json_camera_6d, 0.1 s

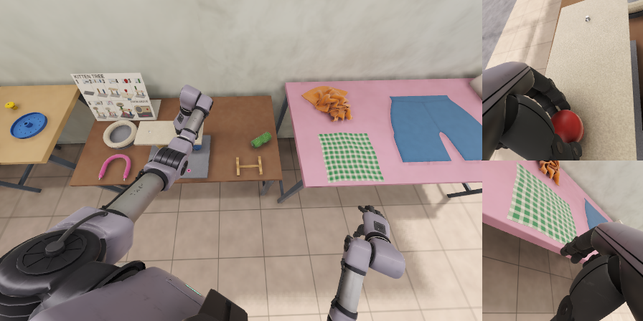R 490 254 665, 24 34 91, 43 -88 21, 96, tips 15 -12 123, 26 105 124, 5 106 125, -16 106 122, -40 102 103. L -286 -173 859, 11 25 96, 80 -59 6, 38, tips 15 -21 124, 23 -75 126, 5 -74 125, -11 -40 66, -27 -38 60. Base. Head 28 67. Camera 1629, 0 -40 -92
{"right": {"position": [0.490, 0.254, 0.665], "rotation": [-0.869, -0.339, 0.360, 0.431, -0.877, 0.214], "gripper": 0.096, "thumb": [0.015, -0.012, 0.123], "index": [0.026, 0.105, 0.124], "middle": [0.005, 0.106, 0.125], "ring": [-0.016, 0.106, 0.122], "little": [-0.040, 0.102, 0.103]}, "left": {"position": [-0.286, -0.173, 0.859], "rotation": [-0.585, -0.769, 0.259, 0.804, -0.591, 0.062], "gripper": 0.038, "thumb": [0.015, -0.021, 0.124], "index": [0.023, -0.075, 0.126], "middle": [0.005, -0.074, 0.125], "ring": [-0.011, -0.040, 0.066], "little": [-0.027, -0.038, 0.060]}, "base": [0.000, 0.000, 0.000], "head": [0.490, 1.163]}

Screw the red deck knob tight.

{"right": {"position": [0.490, 0.254, 0.665], "rotation": [-0.869, -0.339, 0.360, 0.431, -0.877, 0.214], "gripper": 0.096, "thumb": [0.015, -0.012, 0.123], "index": [0.026, 0.105, 0.124], "middle": [0.005, 0.106, 0.125], "ring": [-0.016, 0.106, 0.122], "little": [-0.040, 0.102, 0.103]}, "left": {"position": [-0.286, -0.173, 0.859], "rotation": [-0.549, -0.791, 0.269, 0.828, -0.558, 0.048], "gripper": 0.021, "thumb": [0.015, -0.029, 0.123], "index": [0.022, -0.066, 0.125], "middle": [0.005, -0.067, 0.124], "ring": [-0.011, -0.040, 0.064], "little": [-0.027, -0.038, 0.058]}, "base": [0.000, 0.000, 0.000], "head": [0.490, 1.163]}
